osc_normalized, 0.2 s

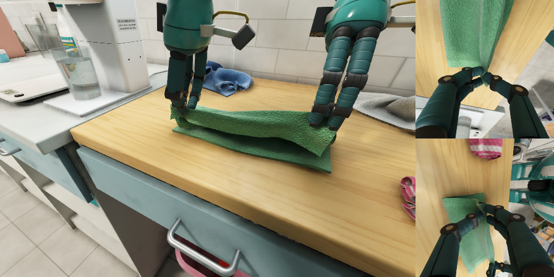R 449 -16 949, -47 0 -88, -88 3 47, 0, tips 0 -10 146, 12 6 148, -12 8 149. L 421 192 936, 1 18 -98, -98 -17 -4, 0, tips 0 5 144, 12 -10 145, -12 -9 146. Base. Head 25 35. Camera 188 37 1060, 74 35 -57, 42 -91 0

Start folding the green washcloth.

[-0.013, 0.003, -0.028, 0.008, -0.009, -0.012, 1.00, 0.000, 0.000, 0.000, 0.000, 0.000, 0.000, 0.000, 0.000, 0.000, -0.010, 0.003, -0.045, 0.000, 0.000, 0.000, 1.00, 0.000, 0.000, 0.000, 0.000, 0.000, 0.000, 0.000, 0.000, 0.000, 0.000, 0.000, 0.000, 0.000, 0.000]
